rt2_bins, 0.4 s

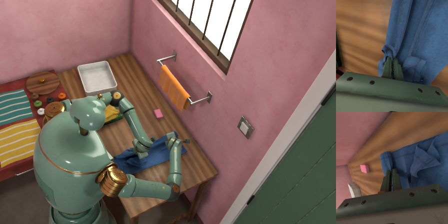R 638 -91 26, 44 53 -72, -17 -74 -65, 5. L 412 -41 36, 9 37 -93, -22 -90 -38, 5. Base. Camera -279 -791 1672, 49 41 -77, 74 -67 12

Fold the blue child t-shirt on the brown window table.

0 128 127 128 128 128 128 205 128 127 128 128 128 128 199 128 128 128
